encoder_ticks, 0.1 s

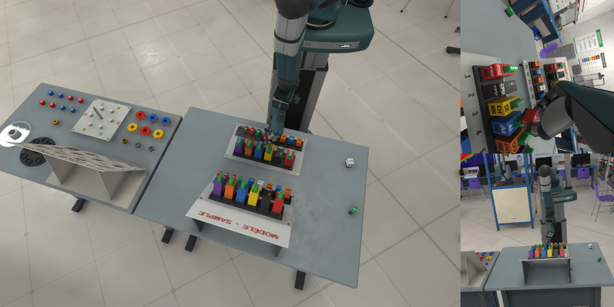R joints 22 61 138 -64 -42, 403 -152 138, 8 -47 -88, 99 17 0, 13, tips 16 27 124, 15 65 125, 6 44 63. Torso joints 858. Base. Camera 1026 -186 1044, -51 -10 -86, -11 99 -5
2301,2737,3623,1316,1574,13,16,27,124,15,65,125,6,44,63,858,0,0,2048

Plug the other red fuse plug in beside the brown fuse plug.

2420,2769,3639,1265,1561,0,18,49,117,19,45,118,6,44,63,858,0,0,2048
